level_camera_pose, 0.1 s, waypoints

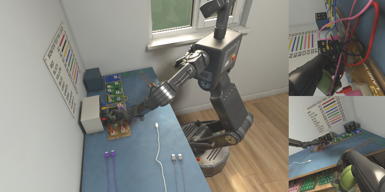R 215 765 1179, -13 50 -86, -99 0 15, 9, tips 18 30 106, 18 64 108, 7 43 74, -10 40 66, -21 39 59. L -293 843 739, -75 50 -42, 52 6 -85, 2, tips 17 -34 107, 18 -56 109, 7 -45 62, -10 -43 55, -22 -42 50. Base. Camera 898, -6 65 76, 100 9 0
R554691545487550414401500515009t500500500i500500500m500500500r500500500l500500500 L427711435425550458552506415002t500500500i500500500m500500500r500500500l500500500 B500500500

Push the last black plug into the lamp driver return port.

R554691545487550414401500515010t500499500r500500499 L427712435425550457552506415000t502490495i502510494m500500501r500499500l500500501
